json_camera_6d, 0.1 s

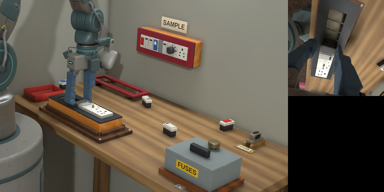R -181 7 1504, -5 95 32, 72 -19 67, 52. Camera 581, 7 -94 -33
{"arm": {"position": [-0.181, 0.007, 1.504], "rotation": [-0.695, -0.267, 0.668, 0.717, -0.187, 0.671], "gripper": 0.052}}

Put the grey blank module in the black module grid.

{"arm": {"position": [-0.181, -0.005, 1.501], "rotation": [-0.694, -0.268, 0.668, 0.718, -0.187, 0.671], "gripper": 0.052}}
